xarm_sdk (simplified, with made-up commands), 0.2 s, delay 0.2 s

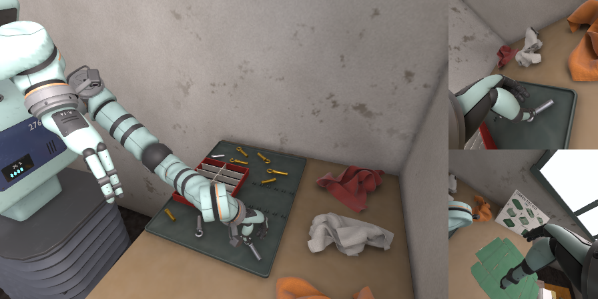R 437 -99 1183, 0 0 -100, 89 -45 0, 81, tips 13 -10 103, 18 89 104, 3 90 105. L 635 109 858, 3 -1 -100, -60 -80 -1, 22, tips 12 -22 105, 20 -57 106, 5 -57 105. Camera 734 -326 1439, -30 77 -56, 94 34 -4
right.set_servo_cartesian([436.8, -99.4, 1183.0, 179.9, 0.0, 63.1])
right.set_gripper_position(850)
right.move_thumb(12.6, -10.3, 103.3)
right.move_index(17.8, 89.0, 104.3)
right.move_middle(3.4, 89.6, 105.3)
left.set_servo_cartesian([635.2, 108.6, 857.8, -179.6, -1.9, -37.2])
left.set_gripper_position(237)
left.move_thumb(12.5, -21.9, 104.5)
left.move_index(20.4, -57.0, 105.5)
left.move_middle(5.4, -57.0, 105.4)

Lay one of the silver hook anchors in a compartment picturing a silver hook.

right.set_servo_cartesian([436.5, -99.6, 1183.2, 179.9, 0.0, 63.1])
left.set_servo_cartesian([651.2, 90.5, 837.5, -180.1, -0.1, -40.6])
left.move_index(20.4, -56.9, 105.5)
left.move_middle(5.4, -57.2, 105.4)
